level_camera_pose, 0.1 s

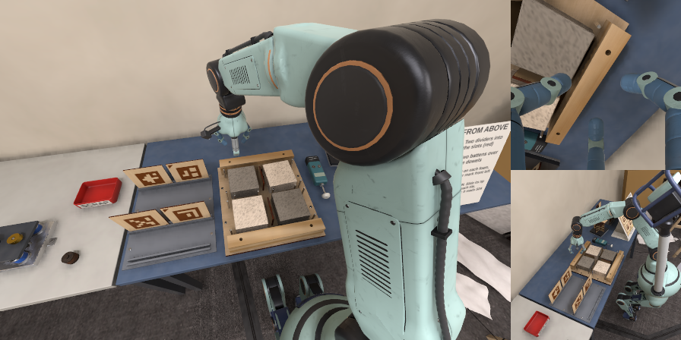R -71 455 455, -3 99 10, -18 -11 98, 56, tips 0 -36 147, 31 18 147, -31 18 147. Base. Head -12 53. Camera 627, 0 79 61, 100 0 0
R482614364497599510482489598056t500500500i500500500m500500500 B500500500 E500500

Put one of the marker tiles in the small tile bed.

B491532500 E499500
